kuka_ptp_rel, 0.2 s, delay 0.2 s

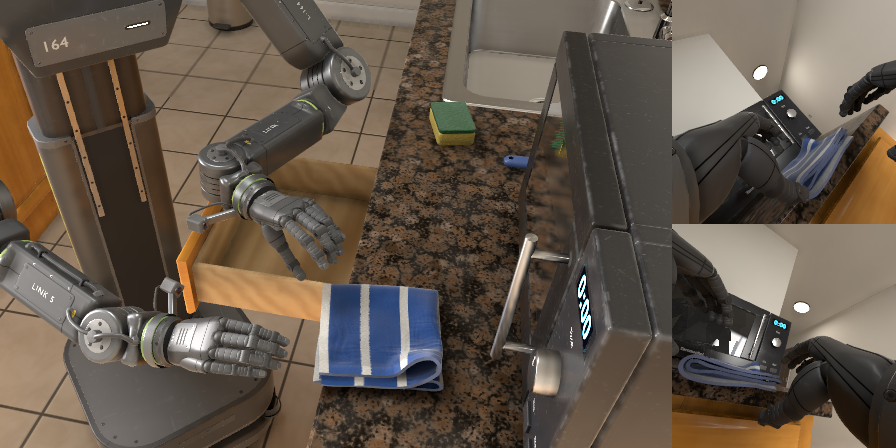R joints 16 9 -27 74 -28 24 67, 590 2 924, 55 75 -38, 54 3 84, 66, tips 13 0 105, 18 78 106, 4 79 105, -11 79 102, -23 80 90. L joints 29 30 -70 111 -51 -80 88, 531 97 963, 78 14 -61, -60 -11 -79, 65, tips 12 0 104, 18 -78 105, 3 -79 105, -11 -79 102, -24 -80 90. Torso joints 786. Camera 1014 -197 1545, -61 42 -67, 55 83 2

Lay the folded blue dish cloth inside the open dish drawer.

R: PTP_REL {A1 2.86, A2 -0.47, A3 -1.49, A4 -2.83, A5 -3.01, A6 1.19, A7 -3.51}
L: PTP_REL {A1 -3.11, A2 -2.92, A3 2.51, A4 -4.54, A5 -5.53, A6 1.14, A7 2.10}
L: GRIP(65.0)
